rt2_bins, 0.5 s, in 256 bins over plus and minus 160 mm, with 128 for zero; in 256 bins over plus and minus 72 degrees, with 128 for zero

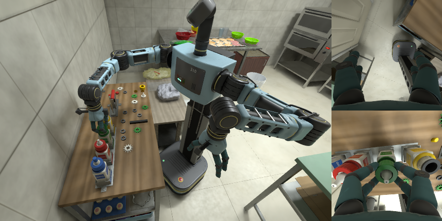R 573 -145 1022, 0 1 -100, -58 -82 -1, 30, tips 19 -23 131, 19 23 131, -19 23 131, -19 -24 131. L 361 341 1140, 0 0 -100, 0 -100 0, 112, tips 19 66 131, 19 -66 131, -19 -66 131, -19 66 131. Base. Camera 685 458 1628, -51 -55 -66, -76 65 5

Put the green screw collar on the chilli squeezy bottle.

0 128 128 128 128 128 134 165 128 114 131 127 150 135 127 150 135 128 105 135 128 128 128 128 128 128 0 128 128 128 128 128 128 128 128 128 128 128 128 128 128 128
